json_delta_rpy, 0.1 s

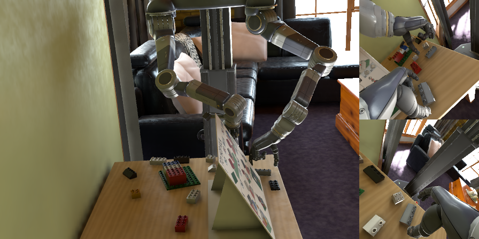R 323 72 66, 0 0 -100, -96 -28 1, 77, tips 15 1 124, 23 93 125, 7 93 125, -10 40 66, -21 39 60. L 427 217 45, 0 -1 -100, 5 100 -1, 52, tips 15 -1 124, 15 -92 126, 6 -44 74, -10 -40 66, -22 -39 60. Base. Camera 2018 254 777, -93 -20 -32, -18 98 -8

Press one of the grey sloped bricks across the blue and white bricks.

{"right": {"position": {"x": -0.3, "y": -0.6, "z": -4.2}}}
